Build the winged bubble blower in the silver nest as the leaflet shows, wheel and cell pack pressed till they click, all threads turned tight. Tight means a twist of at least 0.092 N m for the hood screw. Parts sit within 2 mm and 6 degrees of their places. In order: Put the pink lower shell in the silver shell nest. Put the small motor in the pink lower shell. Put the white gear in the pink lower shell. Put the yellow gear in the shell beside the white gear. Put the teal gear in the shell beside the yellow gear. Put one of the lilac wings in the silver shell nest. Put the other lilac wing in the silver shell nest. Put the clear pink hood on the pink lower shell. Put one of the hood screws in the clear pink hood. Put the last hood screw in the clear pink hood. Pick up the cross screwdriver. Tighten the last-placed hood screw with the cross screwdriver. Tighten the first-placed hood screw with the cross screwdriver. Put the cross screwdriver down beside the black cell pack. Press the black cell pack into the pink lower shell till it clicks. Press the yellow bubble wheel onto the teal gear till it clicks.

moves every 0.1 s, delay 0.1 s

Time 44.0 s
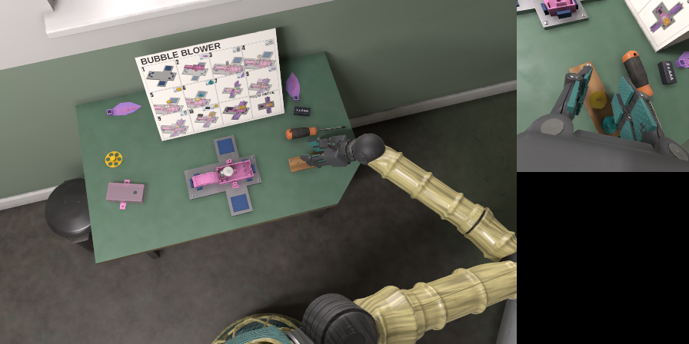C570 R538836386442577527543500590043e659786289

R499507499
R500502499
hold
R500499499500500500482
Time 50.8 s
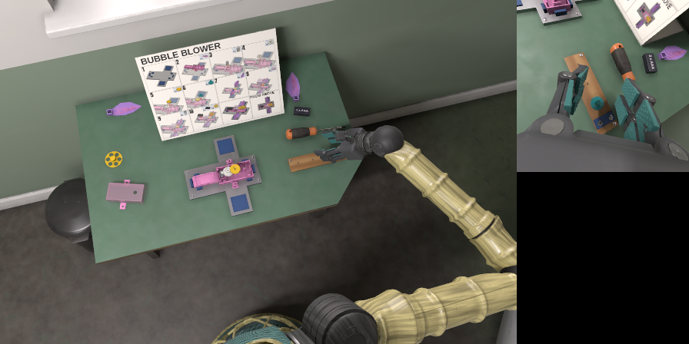C570 R550829389442576527543501590055e660791281

R500499499500501500500
hold
hold
R499508501501500499484
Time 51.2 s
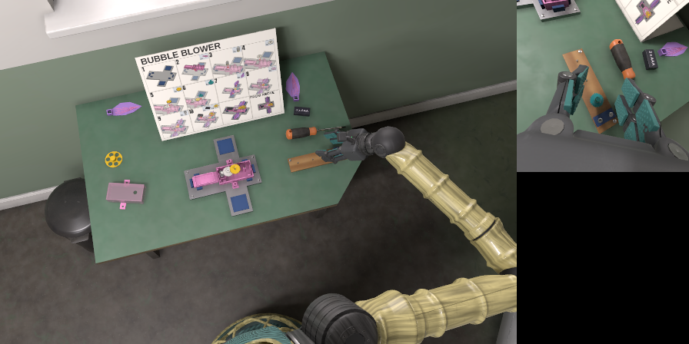C570 R550829389442576528544501590055e660791280

R498515501
R499519500500500500500
R500518500
R500514500
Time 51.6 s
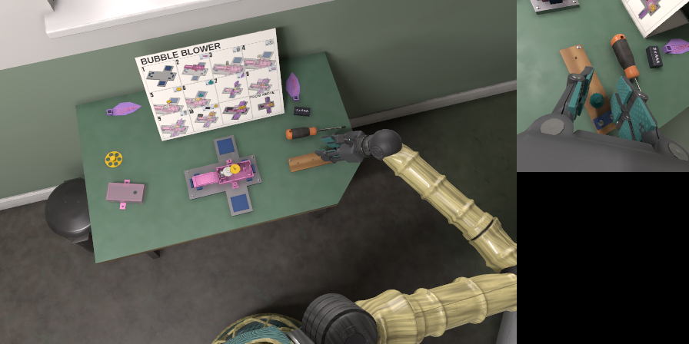C570 R550835389442577528544500590039e660791281

R499509500
hold
R500501499
R500500499500500500482
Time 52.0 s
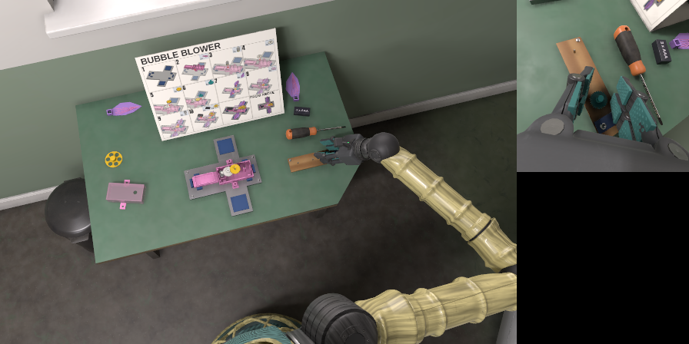C570 R549839389442576528544500590039e660791281

hold
hold
R500499500
hold
hold
